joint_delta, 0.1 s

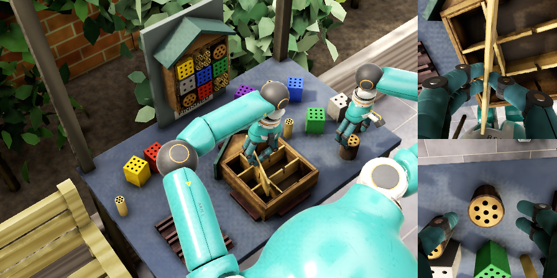R joints 126 130 -92 134 106 -90 -60, 307 -422 98, -1 0 -100, 1 100 0, 71, tips 0 -45 146, 12 43 147, -12 43 147. L joints 138 18 -78 82 -73 98 -17, 400 -124 138, 5 16 -99, -36 -92 -16, 0, tips 0 8 145, 12 -9 147, -12 -9 146. Torso joints 373. Base. Camera -215 451 1222, 54 -36 -76, -61 -79 -5

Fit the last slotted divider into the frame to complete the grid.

R500500500500501500500501t500500499i500500500m500500500 L523401490347517507594500t500478488i500519491m500517492
